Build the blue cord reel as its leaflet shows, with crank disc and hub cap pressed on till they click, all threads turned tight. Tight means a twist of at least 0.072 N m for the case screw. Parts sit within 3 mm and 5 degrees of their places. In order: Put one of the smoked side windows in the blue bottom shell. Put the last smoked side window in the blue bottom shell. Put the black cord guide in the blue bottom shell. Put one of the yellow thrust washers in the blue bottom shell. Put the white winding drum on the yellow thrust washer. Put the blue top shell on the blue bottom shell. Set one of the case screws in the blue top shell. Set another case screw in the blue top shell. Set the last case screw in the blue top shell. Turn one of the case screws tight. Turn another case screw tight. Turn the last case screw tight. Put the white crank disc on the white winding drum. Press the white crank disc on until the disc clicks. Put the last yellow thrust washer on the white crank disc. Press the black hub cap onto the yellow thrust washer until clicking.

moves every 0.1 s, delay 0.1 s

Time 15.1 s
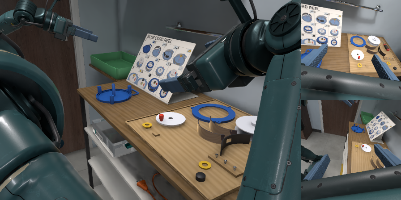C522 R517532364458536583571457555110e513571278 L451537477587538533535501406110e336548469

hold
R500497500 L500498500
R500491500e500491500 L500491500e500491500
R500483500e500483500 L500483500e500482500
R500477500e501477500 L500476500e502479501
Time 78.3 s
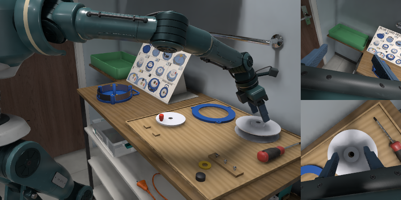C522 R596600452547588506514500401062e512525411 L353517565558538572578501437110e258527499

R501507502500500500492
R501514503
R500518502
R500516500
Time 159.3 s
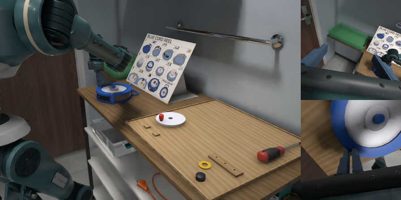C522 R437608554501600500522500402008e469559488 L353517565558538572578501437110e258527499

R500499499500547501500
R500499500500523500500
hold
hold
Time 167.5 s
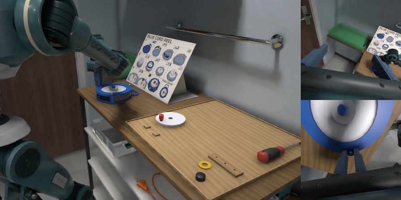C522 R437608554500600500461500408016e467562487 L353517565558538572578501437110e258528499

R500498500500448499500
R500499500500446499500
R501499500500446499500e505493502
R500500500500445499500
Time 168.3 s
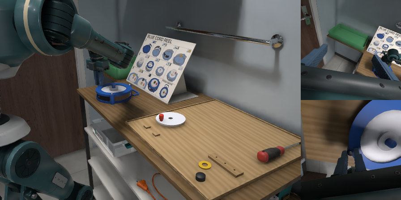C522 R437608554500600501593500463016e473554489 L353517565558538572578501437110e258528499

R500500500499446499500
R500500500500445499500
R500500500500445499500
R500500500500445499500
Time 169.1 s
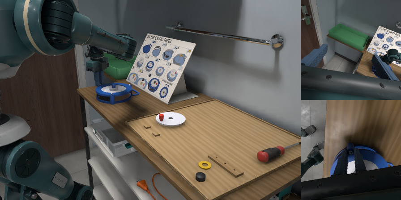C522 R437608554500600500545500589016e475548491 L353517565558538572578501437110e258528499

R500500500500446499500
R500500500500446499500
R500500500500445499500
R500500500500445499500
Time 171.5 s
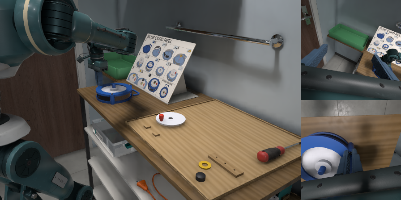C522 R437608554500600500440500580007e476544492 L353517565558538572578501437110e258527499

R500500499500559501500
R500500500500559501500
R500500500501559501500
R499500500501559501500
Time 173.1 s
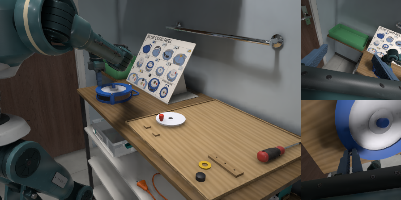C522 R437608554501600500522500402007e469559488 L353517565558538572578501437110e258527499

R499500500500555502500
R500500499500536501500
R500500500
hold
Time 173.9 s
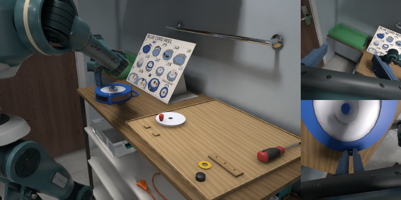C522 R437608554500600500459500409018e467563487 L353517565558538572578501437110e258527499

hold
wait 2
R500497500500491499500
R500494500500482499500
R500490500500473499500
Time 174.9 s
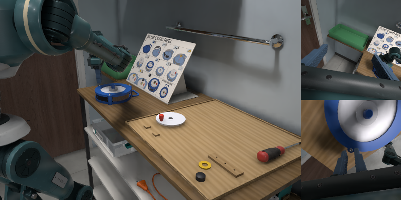C522 R437604554500600500509500400018e470558488 L353517565558538572578501437110e258527499

R503496500500476499500
R505496500499474499500
R508497500499470499500
R513497500500462500500
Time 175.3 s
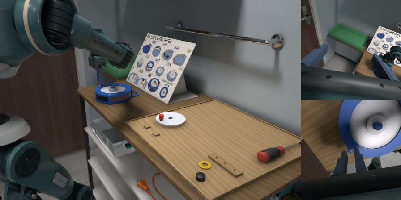C522 R439602554501600500545499411018e472556489 L353517565558538572578501437110e258527499

R517497499500454500500
R520499499500449499500e514493495
R520499499500446499500
R520500499499445499500
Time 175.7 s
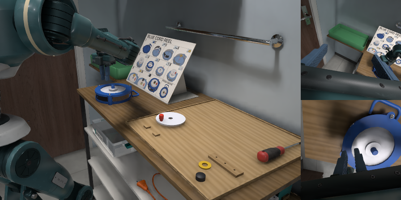C522 R447601554500600500595500468018e479551487 L353517565558538572578501437110e258528499

R520500499500445498500
R520501500500445499500
R520500499499445499500
R520499500499445499500
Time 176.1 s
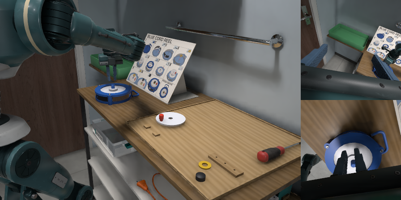C522 R455601553500600500589500546018e484547485 L353517565558538572578501437110e258528499

R519500499500446499500
R520500499500445499500
R520500499499445499500
R520500500499445499500
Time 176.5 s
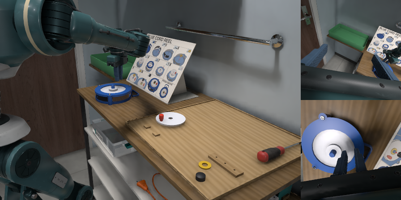C522 R462601553500600500539500592018e487544484 L353517565558538572578501437110e258528499

R520500499500446499500
R520501499500448499500
R518500500500451499500
R514501499499459499500
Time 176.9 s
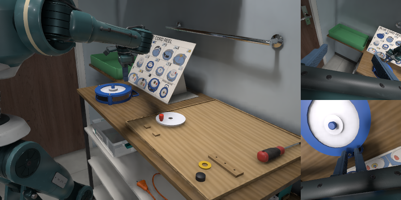C522 R471601553500600500464499593018e490541482 L353517565558538572578501437110e258528499

R510502499499467499500
R507503500500473499500
R504504500500476499500e500503499
R502506500500476500500
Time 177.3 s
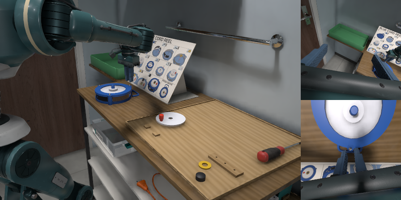C522 R474602553500600500426500567018e491539481 L353517565558538572578501437110e258528499

R501508500499474500500
R501508500499475499500
R500507500500479499500
R500504500500488500500
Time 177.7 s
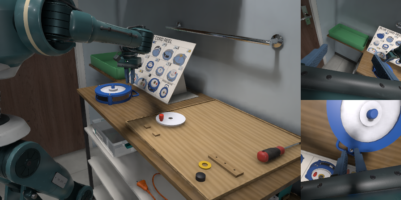C522 R475605553500600499407500537018e491541481 L353517565558538572578501437110e258528499

R500502500500495500500
hold
hold
hold
R499504499
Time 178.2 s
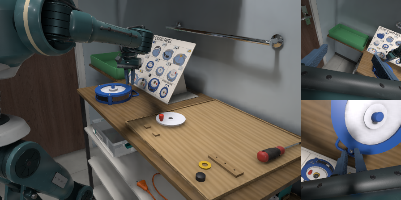C522 R475606553500600500404500529018e491541481 L353517565558538572578501437110e258528499

R498507499
R498505499
R499501500500501500482
hold
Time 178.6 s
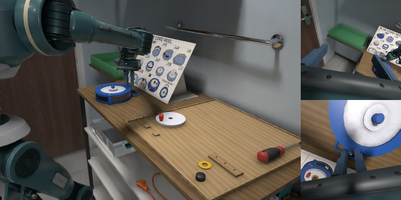C522 R474608552500600500404500530017e491542481 L353517565558538572578501437110e258528499

hold
hold
R500500500500504500500
R500500500501524500500
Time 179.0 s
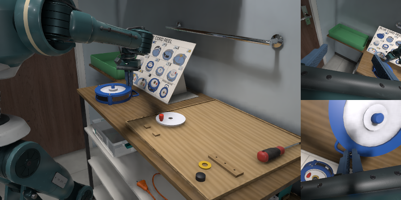C522 R474608552500600500405500531008e491542481 L353517565558538572578501437110e258528499

R500500500501545501500
R500500500501557501500
R500500500501559501500
R500500500501559501500
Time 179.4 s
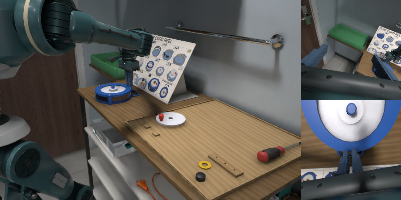C522 R474608552500600500452500588008e490543481 L353517565558538572578501437110e258528499

R500500500501559502500
R500500500501559502500
R500500500501560501500
R500500500501559501500
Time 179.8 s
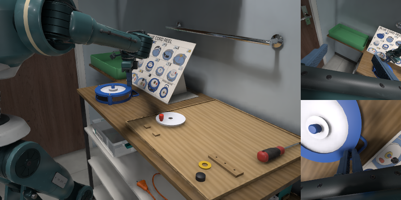C522 R474608552500600500525500597008e490545481 L353517565558538572578501437110e258528499

R500501500501560501500
R499501500501559501500
R499501500501559501500
R499501500501559501500
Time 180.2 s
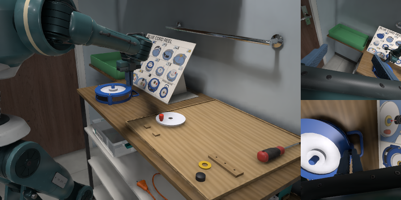C522 R474608552500600500590500544008e489547480 L353517565558538572578501437110e258528499

R500501500500559502500
R500501500500559502500e495509499
R499501500501560501500
R499501500501559501500
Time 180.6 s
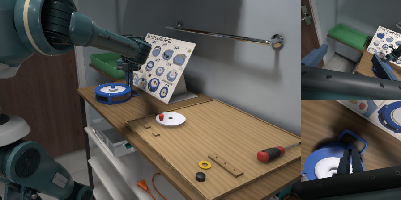C522 R475608552500600500591500460008e488549480 L353517565558538572578501437110e258528499

R499501500501559501500
R500501500500559501500
R500501500500559502500
R500501500501559502500
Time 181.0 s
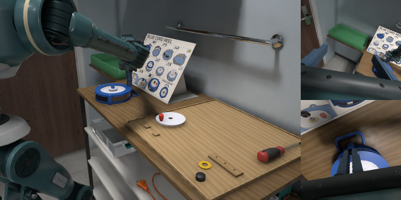C522 R474608552501600500530500404008e486553480 L353517565558538572578501437110e258528499

R500501500501560501500
R499501500500559501500
R499501500500555501500
R500501500500535501500
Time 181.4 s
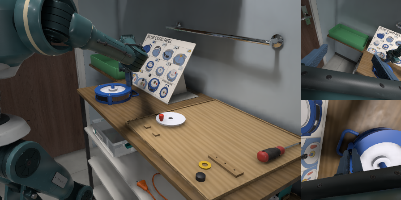C522 R474608552500600500439500421008e484556479 L353517565558538572578501437110e258528499

R500501500500513500500
hold
R500501500500500500500
R500501500500500500510
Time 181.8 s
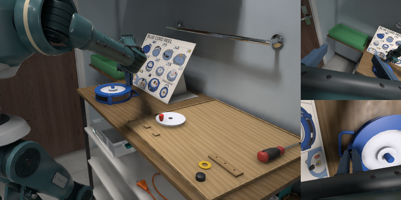C522 R474608552500600500430500429008e484557479 L353517565558538572578501437110e258528499

R500501500500500500508
hold
hold
R500499500500496500500
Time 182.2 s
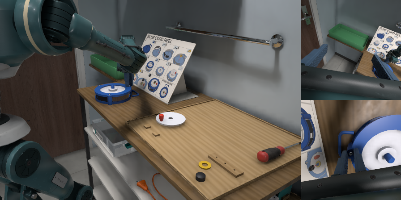C522 R474608552500600500430500429016e484557479 L353517565558538572578501437110e258528499

R500499500500477500500
R500499500500457499500
R500499500500447499500
R500499500500445499500
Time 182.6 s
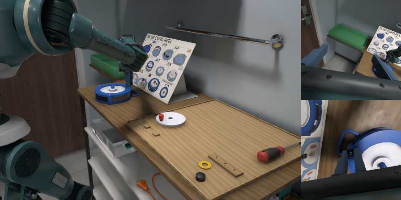C522 R474608552500600500464500407016e485555479 L353517565558538572578501437110e258528499

R501499500499444499500
R500500500499445499500
R500500500499445499500e502497500
R500500500500444499500
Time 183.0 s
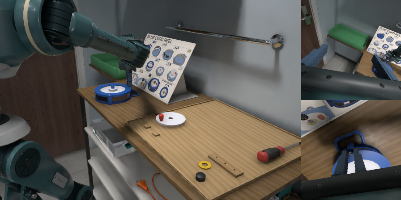C522 R474608552501600500552499414016e487552480 L353517565558538572578501437110e258528499

R500500500500444500500
R501500500499445499500
R501500500499445499500
R500500501500445499500
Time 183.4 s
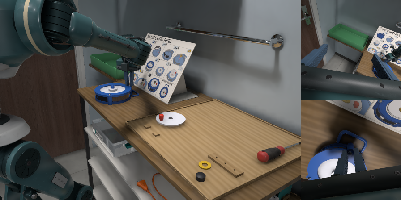C522 R474608552500600500598500479016e488549480 L353517565558538572578501437110e258528499

R500500500500445499500
R500500500499444499500
R500500500499445499500
R500500500499445499500
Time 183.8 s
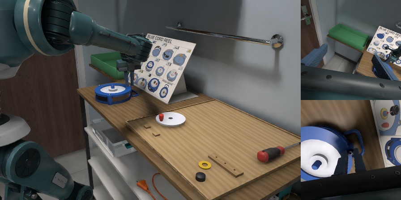C522 R474608552500600500588500547016e489547480 L353517565558538572578501437110e258528499

R500499500499445499500
R500500500499445500500
R500500500500444500500
R500500500500445499500
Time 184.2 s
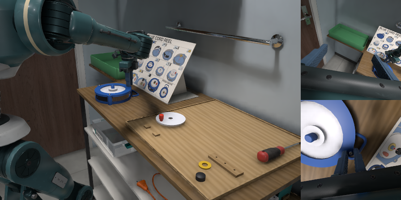C522 R474608552500600500527500596016e490545481 L353517565558538572578501437110e258528499

R500501500499445499500
R500501500499445499500
R500500500499444499500
R500500500499444499500
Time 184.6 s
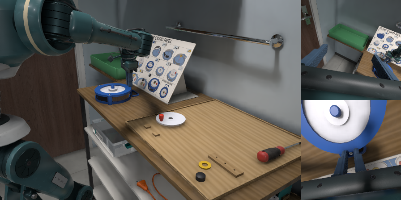C522 R474608552500600500450500587016e490543481 L353517565558538572578501437110e258528499

R500500500499444499500
R500500500500449499500
R500500500500467500500
R500500500
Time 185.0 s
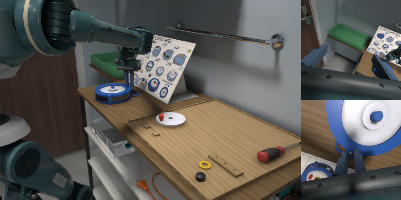C522 R474608552500600500404500529016e491541481 L353517565558538572578501437110e258528499

hold
hold
R500500500500500500484
hold
hold
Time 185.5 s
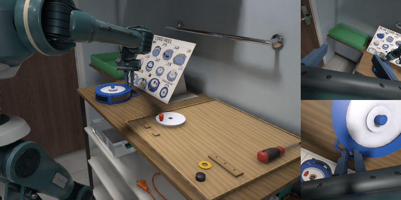C522 R474608552499600500403500524009e491541481 L353517565558538572578501437110e258528499

hold
R500500500500513500500e499505498
R500500500500536500500
R500500500501553501500
